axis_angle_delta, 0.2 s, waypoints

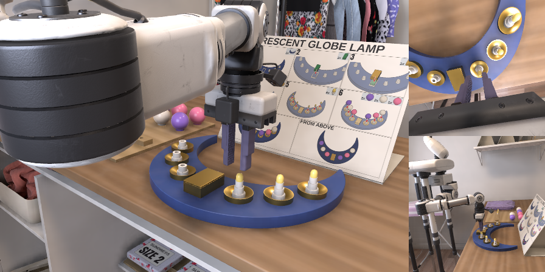R 535 -252 91, 0 0 -100, 3 -100 0, 24. Base. Camera 72 -578 337, 71 61 -34, 66 -75 1

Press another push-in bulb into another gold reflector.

position: 2.3 12.6 3.0; rotation: 0.09 0.25 -0.96 0.4
base: 0.0 0.0 0.0
